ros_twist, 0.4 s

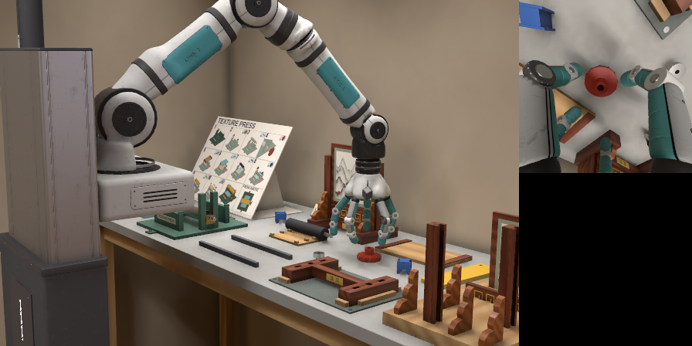R 624 -110 60, 0 0 -100, 12 99 0, 132, tips 0 -59 146, 43 -14 147, 48 66 147, -48 66 147, -43 -14 147. Base. Camera -514 -1349 494, 55 82 -17, 83 -56 0

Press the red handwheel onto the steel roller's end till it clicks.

twist: {linear: {x: 0.000, y: -0.005, z: -0.084}, angular: {x: 0.00, y: 0.00, z: 0.03}}
gripper: {position: 0.132}
thumb: {thumb_x: 0.000, thumb_y: 0.000, thumb_z: 0.000}
index: {index_x: 0.000, index_y: 0.000, index_z: 0.000}
middle: {middle_x: 0.000, middle_y: 0.000, middle_z: 0.000}
ring: {ring_x: 0.000, ring_y: 0.000, ring_z: 0.000}
little: {little_x: 0.000, little_y: 0.000, little_z: 0.000}
cmd_vel: {linear: {x: 0.000, y: 0.000}, angular: {z: 0.000}}
